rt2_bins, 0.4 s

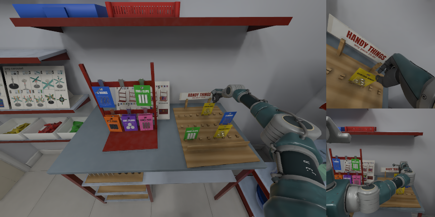R 747 -500 160, 23 -4 -97, 96 -15 23, 0, tips 15 36 124, 16 57 125, 6 44 75, -10 40 66, -21 39 60. Base. Camera 139 -19 626, 77 -12 -63, -16 -99 0

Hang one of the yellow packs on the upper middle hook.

0 127 127 115 128 127 129 253 128 128 128 128 128 128 128 128 128 128 128 128 128 128 128 128 128 128
